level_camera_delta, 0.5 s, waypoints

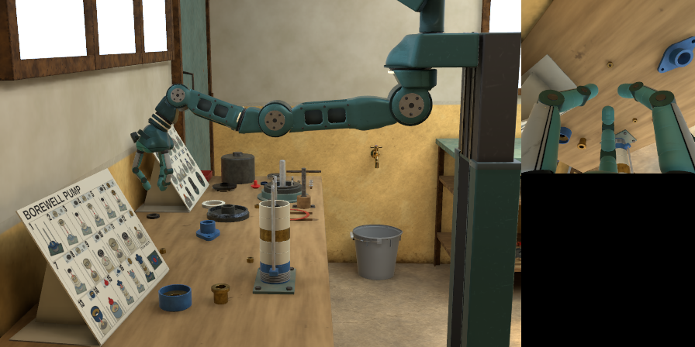R -286 369 1694, 0 100 0, 96 0 28, 31, tips 0 -24 153, 21 12 153, -20 12 153. Base. Camera 565, 0 20 98, 100 2 0

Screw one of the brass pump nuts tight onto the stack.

R504640501500503500501t500500500i501500500m500500500 B500500500
